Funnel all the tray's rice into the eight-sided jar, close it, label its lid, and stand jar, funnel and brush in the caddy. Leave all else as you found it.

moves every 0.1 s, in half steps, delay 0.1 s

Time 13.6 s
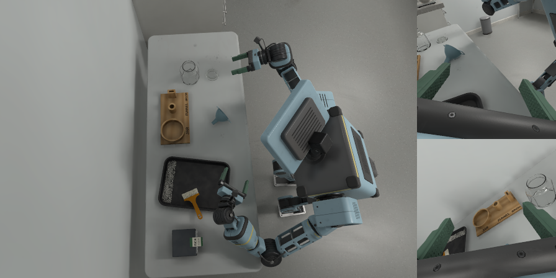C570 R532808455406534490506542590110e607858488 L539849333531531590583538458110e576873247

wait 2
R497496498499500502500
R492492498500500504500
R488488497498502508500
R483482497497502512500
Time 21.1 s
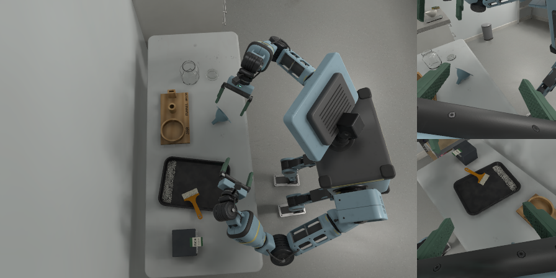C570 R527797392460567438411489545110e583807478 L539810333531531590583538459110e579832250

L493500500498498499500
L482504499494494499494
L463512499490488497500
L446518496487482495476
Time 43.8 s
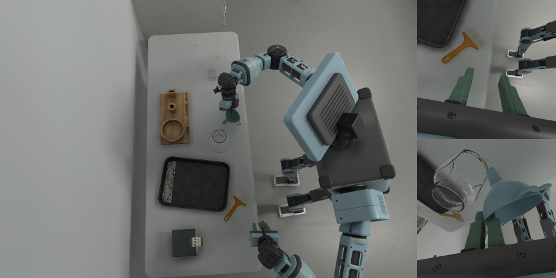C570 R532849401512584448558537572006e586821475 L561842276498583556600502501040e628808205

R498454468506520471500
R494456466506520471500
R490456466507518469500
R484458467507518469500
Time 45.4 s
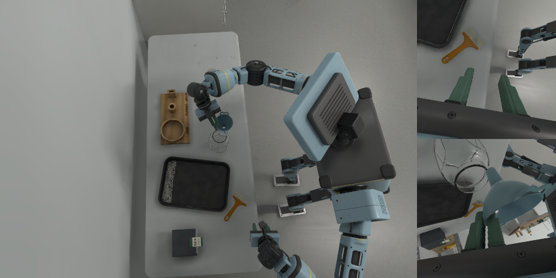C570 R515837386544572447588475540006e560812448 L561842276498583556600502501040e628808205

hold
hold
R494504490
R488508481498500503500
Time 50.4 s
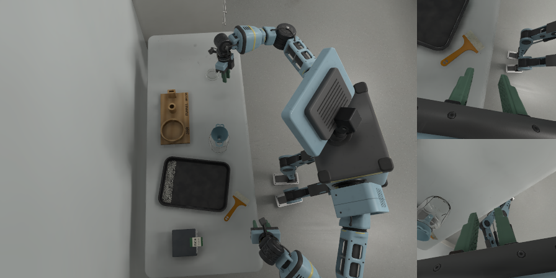C570 R523842457511594468545524586026e591802495 L562842281496583556600502505040e631808213

B508468521
B508467522
B507467522
B507468521
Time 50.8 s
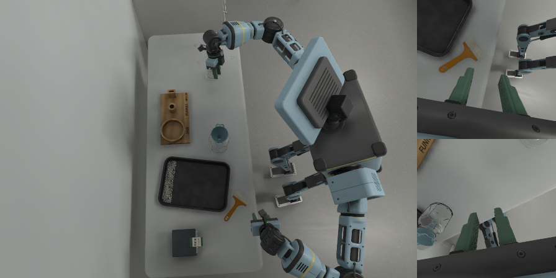C570 R511842462513594469539524589026e577802504 L561842289492583555599502512040e635808226

B507471519
B506476516
B504481512
B503487509
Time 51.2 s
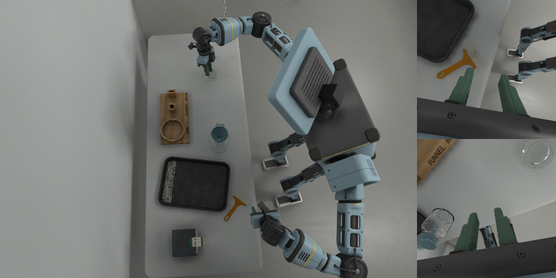C570 R502842466515594469534524591026e565802511 L561842296489583554599502517040e638808236

B501493505
hold
hold
hold
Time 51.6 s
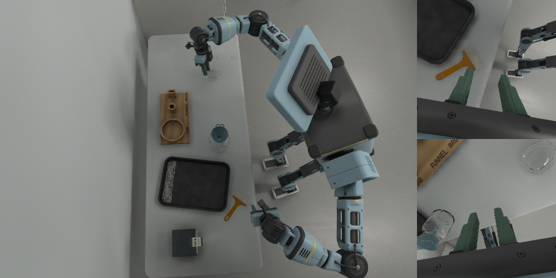C570 R501842466515594470534524591026e563802512 L561842296489583554598502518040e638808238

hold
hold
hold
hold
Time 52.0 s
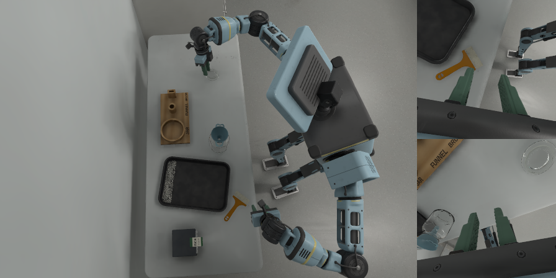C570 R501842466515594469534524591026e563802512 L561842297489583554598502518040e638808238

R497502489 L493500500503496499500
R493508473497498501500 L484500500505492499500
R487514448494494499500 L469500500508484498500
R485518428491492499500 L456500500512478495496
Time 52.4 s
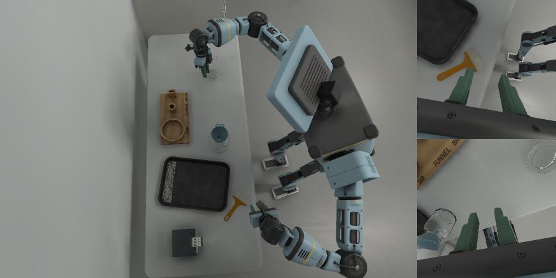C570 R499844460516593468532526591026e560805509 L557842297486581557597500524040e637809238

R480522412490492501500 L447504499515474495500
R479526406490492501500 L443510499515470495496
R481526403489492498500 L443516499515468495500
R482526401489492498500 L443518499516470496500
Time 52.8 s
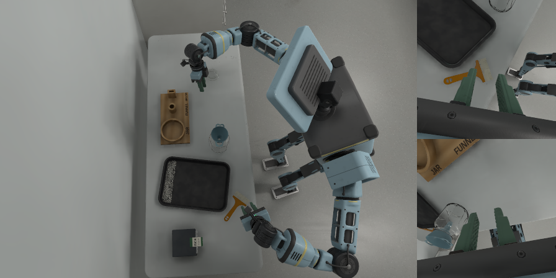C570 R495849439519590462526533591026e551812500 L545844297477575561589492544032e631814240

R481526403490494501500 L444520497516470496500
R481526403490494501503 L444522497516468496496
R481528403488492500500 L444522497516468496500
R483528404488492500500 L445524495515470495500
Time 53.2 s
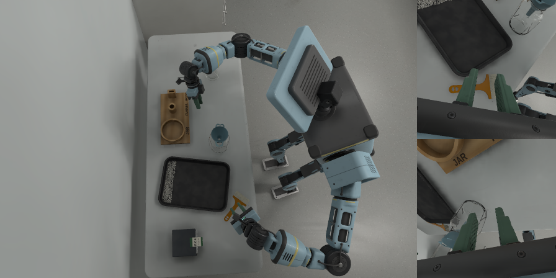C570 R491855418521587456521540589029e542818486 L532849296465568564576481562028e627819242

R483528404488492500500 L446526496515470495500
R482530405488492500500 L446526496516470496500
R483532404490492501500 L447528494516468496500
R483532404490492501500 L449530495516468496500
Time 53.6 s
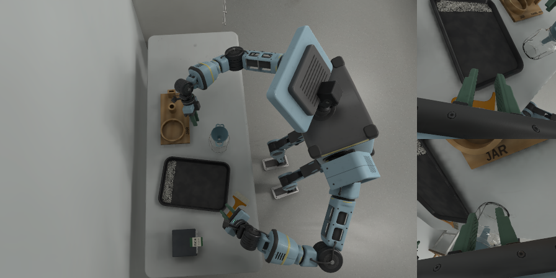C570 R487861396525583450516547587029e535823470 L520855295453563562559470575028e622824245

R482532405488492500500 L449530495515470495500
R482534408488492500500 L450532494515470495500
R484534414490494501500 L452534495516470496500
R487532427492496502500 L455536494516470496500
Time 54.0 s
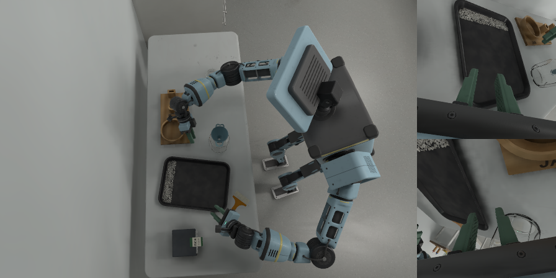C570 R483869376528578445511555583029e531826450 L509862294441557557539458582028e618830249

R489524447495496501500 L456538495515468495500
R492516470497498501500 L458540496515468495500e484516516
R497506486497500501500 L463538496515472495500
R499502497 L471534494514476497500
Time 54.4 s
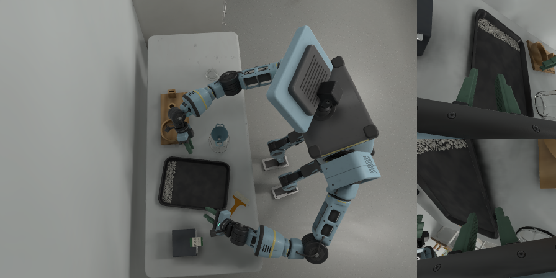C570 R482872367529577443509557581029e531825441 L500871293432554549518447583028e613834253

L479526497508482498500
L488518497505488499500
L494508499
hold
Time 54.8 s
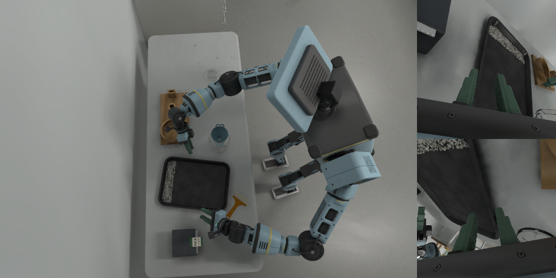C570 R482872368529577443509558581029e531825441 L497875293428552545509442581028e612837255

hold
hold
Le501506503
Le505522512
Le506534522
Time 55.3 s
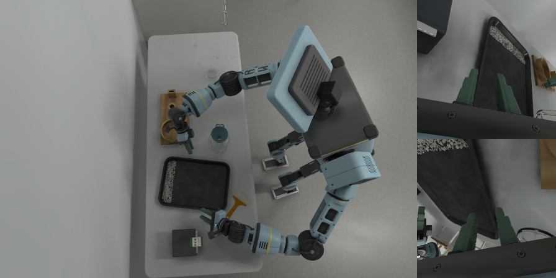C570 R482873368529577443509557581029e531826441 L497875293428552545509442581028e612839256

Le505538526
Le503538530
Le502538532
L500500500e500536535
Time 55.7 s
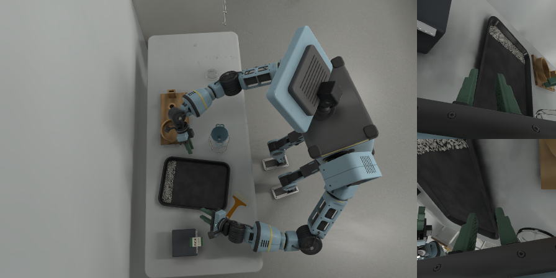C570 R482872368529577443509558581029e531826441 L497875293428552545509442581028e613847263

Le499536537
Le497534540
Le496532542
Le496524535
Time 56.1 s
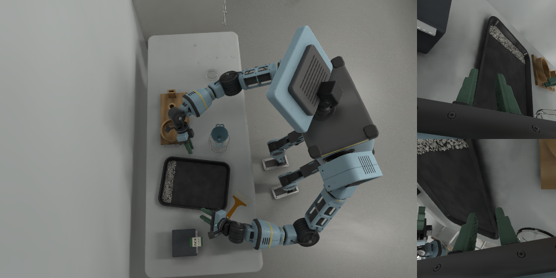C570 R482872368529577443509558581029e531825441 L497874293428552545509442581028e613855271

hold
hold
L500500500
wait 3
Re504510493
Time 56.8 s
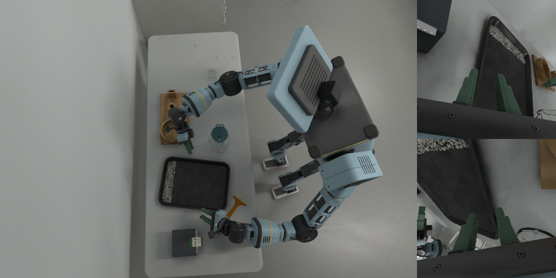C570 R482872368529577443509558581029e531825441 L497875293428552545509443581028e613856273

Re507518488
Re508520486
R501500498e509518485
Re509518485
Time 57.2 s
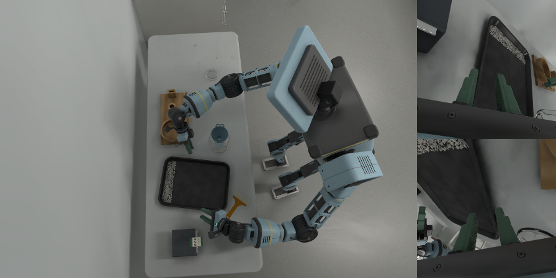C570 R482872368529577443509558581029e533829438 L497875293428552545509443581028e613856273

Re508516482
R500500500500498500500e508516482
R500500500e505510487
hold
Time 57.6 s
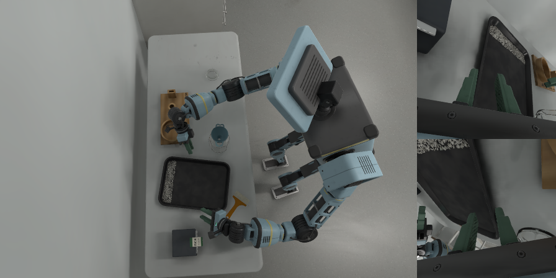C570 R482872368529576443508558581029e535833434 L497875293428552545509443581028e613856273

hold
hold
R501506494 L495508504
R504514486 L490516508
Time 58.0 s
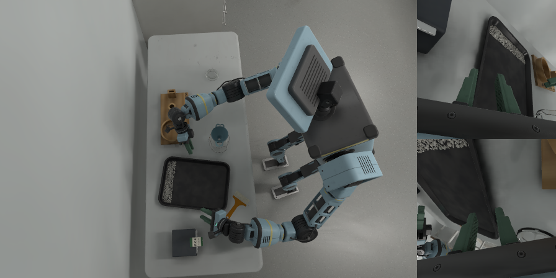C570 R482873367529577443508558581029e535833434 L497875293428552545509443581028e612856274

R510524476502502501500 L483524513
R511532469 L478532517
R511534469 L474532520
R510530476 L476526516
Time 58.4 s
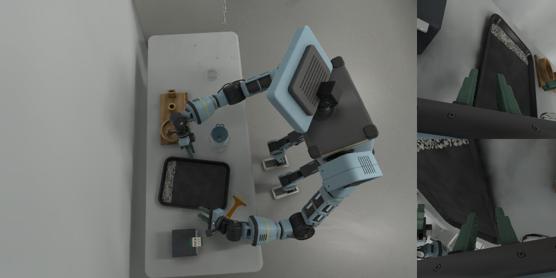C570 R484878362529577443509557582029e536834430 L493881296428552545509442581028e608857278

R508524482 L480516514
R507518488499500502483 L485512510500500500484
R504512493 L492510502
R502508501500500500472 L498506496500498500476
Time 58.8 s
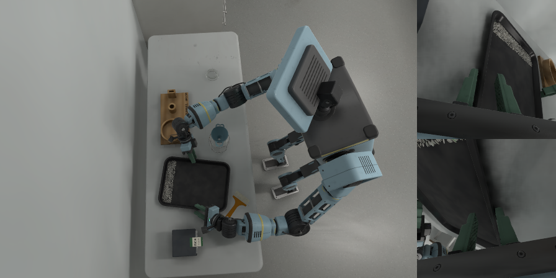C570 R486883358528577443508557582021e537836428 L488884299428552545509442581017e605857280

R500502500 L500504500500500500500
R500502500 L501506503
R500502500
hold
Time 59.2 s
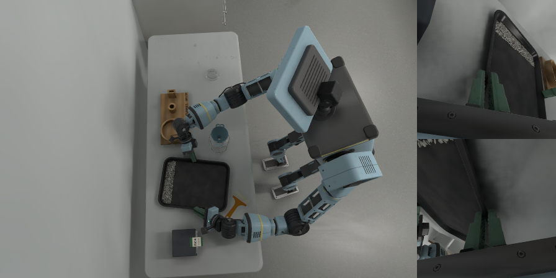C570 R486885359528577443508557582008e537836428 L488885298427552545509443581007e605857280

hold
R500486500 L499490502
R502470501 L501474503
R504448500498502499500 L501446503498502499500
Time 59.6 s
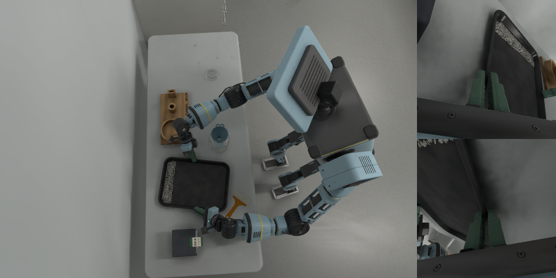C570 R486883359528577443508557582007e537836429 L488884298428552545508442581007e605856279

R511432504496504495500 L503426507496504495500
R517420510495508492500 L502408513495508492500e478472482
R522416513494510490500 L501402517493510491500
R524414514493512489500 L502398520493512491500
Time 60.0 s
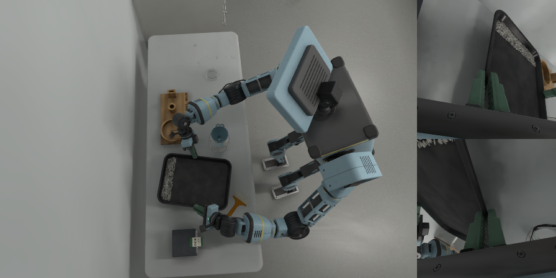C570 R489868361529575440514559580007e537837437 L489867300432557546509445583007e601850275

R526414515491512488500e507512527 L504398521494512490500
R530414520493512489500 L507400527494512490500
R531416526493512489500 L510402534494512490500
R534420532493512489500e505504547 L512406542494512490500
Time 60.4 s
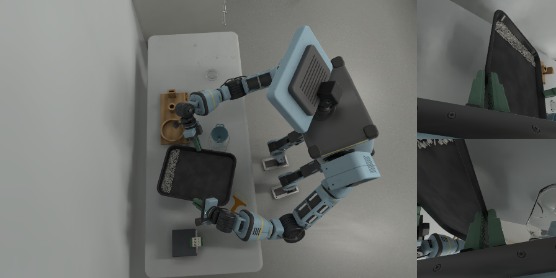C570 R495849365529569434525562575008e538839444 L490845304440565547512449585007e591839272

R539422540491514488500e505500559 L514408550493512489500
R541426548491514488500 L520414561493514489500
R543432556493514489500e515502569 L522420569494514490500
R547446565493514489500e521500582 L523434579494514490500
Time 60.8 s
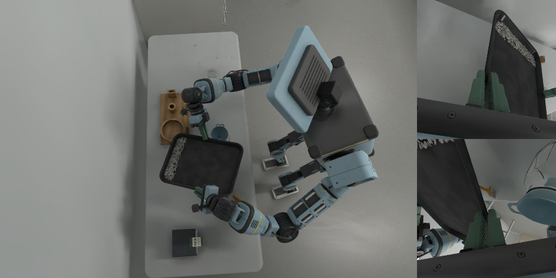C570 R504832375529562427536563568008e540840457 L493825315450573547514453587008e581828274

R548456572491514488500e530506583 L524444589494514490500
R546472576493512489500e541514576 L522464592494512490500
R540488573493512489500e545518569 L520482588496512491500
R526498555495510492500e539514551 L512494570497510493500
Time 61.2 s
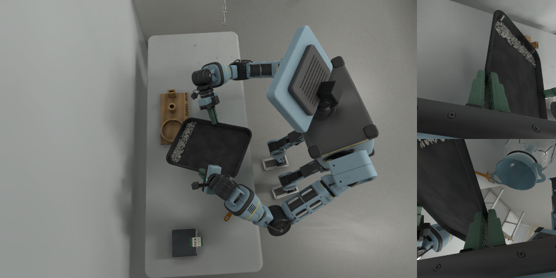C570 R515824392528555421546564561008e549842475 L498815333460579547518457588008e572821282

R512504535497506493500 L505502547499508495500
R503502514 L502500524
hold
hold
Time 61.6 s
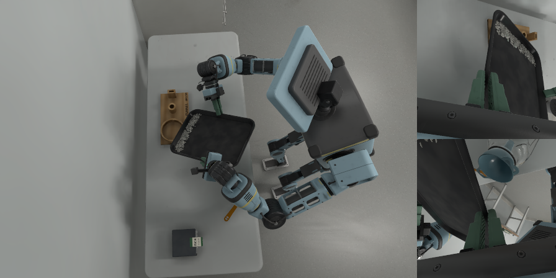C570 R518825399527553420550564559008e552843479 L499815341464581546520458589008e570819285

R498500499499502497500 L501500505502502497500
R498502499497502493500 L500500507500502493500
R497504498494502490500 L499500506497502489500
R498502496495502488500 L499500506497502489500
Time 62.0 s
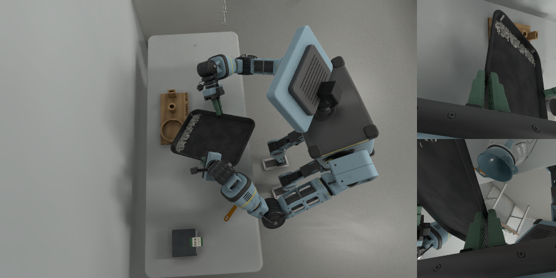C570 R518825399529550419552563558008e553844478 L499815341467583545518459589008e569817286

R498502496495502488500 L499498506497502489500e489472503
R497502498494502487500 L499498506497500489500
R498504496494502487500 L499498506495500488500e490470506
R498506496493504489500 L498496508494502490500
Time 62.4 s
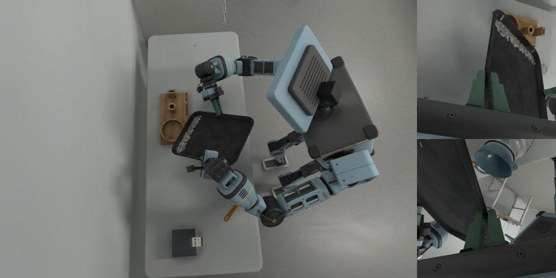C570 R518825399534544417557561556008e554846477 L498814341474587541514461591008e567811287

R499510497491506495500 L498492511491504495500e492468505
R500512496490506501500 L498490511490504501500e496470500
R500512496491506507500 L501488510493506508500
R501512494491508511500 L502488508495506513500
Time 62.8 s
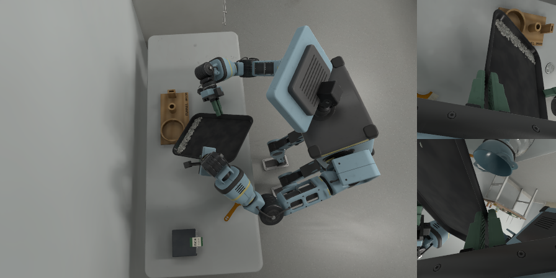C570 R518828399533537413559564550008e558849478 L498813342476591535514468594008e565805287

R500512493492508514500 L504488509495506516500
R499512495494506515500 L504488509495506516500
R499512495495506513500 L504488509495508516500
R499512495493506512500 L504490509495508513500
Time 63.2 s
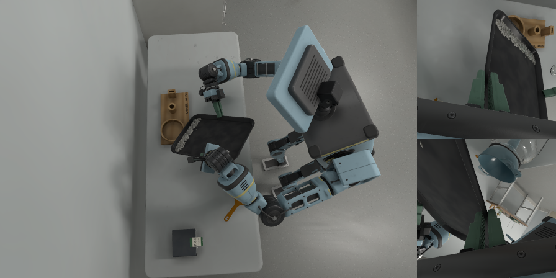C570 R518830398526536410553573544008e562852478 L498810343467589531521475595008e566805285

R499510495493506512500 L504490509495506513500
R499510495493506512500 L504490509493506512500
R499510495492506509500 L501490510494506510500
R499510495491504507500 L501490510493506508500
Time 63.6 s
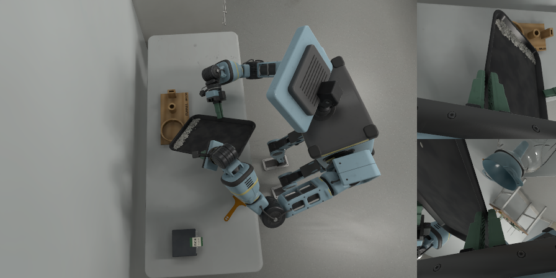C570 R519833397519533408547580538008e567856479 L499807344459587527526483595008e566804285

R499510495491504507500 L504490509493504508500
R499510495491504507500 L504492509493504508500
R499510495491504507500 L502494508493504508500
R499508495492504505500 L502494508493504508500
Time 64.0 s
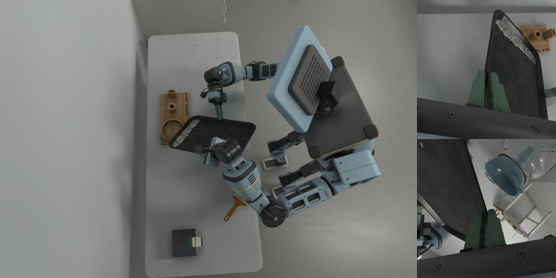C570 R519835396515528405543584532007e571859477 L500805346455586523529490595008e566802285

R499508495492502505500 L500494507494504506500
R499508495492502505500e513514487 L500494507494504506500
R499508495492502505500e514514485 L502494508494504506500
R499506495492502505500 L502492508494504506500
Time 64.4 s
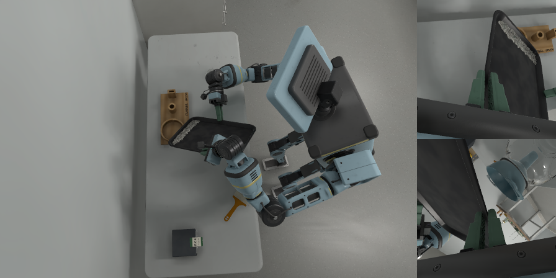C570 R518837395512523404540588526007e574862475 L500804347451585519531497595008e565800286

R493506496494502506500 L499492509494504506500
R490506497496502507500 L496496507496504507500
R488502497499502506500 L494496506498504508500
R487500499501502505500 L492498505500504507500
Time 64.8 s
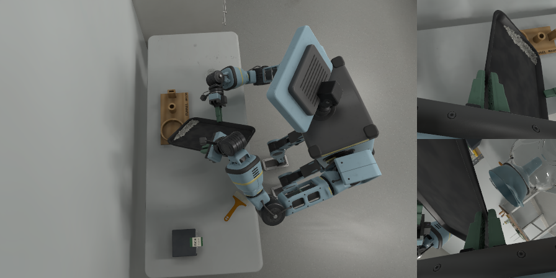C570 R517838395509520402536591522007e575863474 L499802348447583517533502594007e565799286

R483498501503502507500 L489500503503504507500
R481496505506502506500 L487502502506502506500
R477492507509500505500 L484504500509502505500
R476490509510500506500 L482506499510502506500
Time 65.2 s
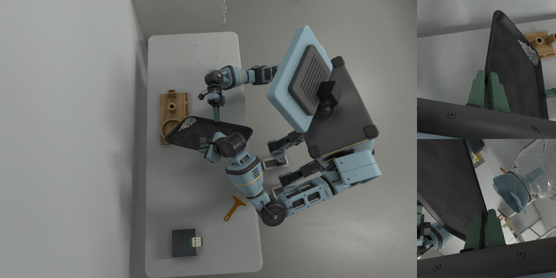C570 R513838396507523403532592524007e572861475 L497802348444580520534501594007e566801285

R476488509512502507500 L481508496513502505500
R474486508513502505500 L480508495515502506500
R474486508513502505500 L479510497513502505500
R474486508513502505500 L479510497513502505500
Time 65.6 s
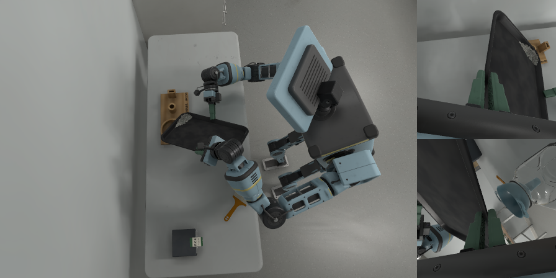C570 R508835398506533406528590533007e565855477 L492804347440575528535493593007e567806283

R474488508510500506500 L480512498513502505500
R474490508510500506500 L480512498513502505500
R475490506512502507500 L479514497513502505500
R475492506512502507500 L479514497513502505500
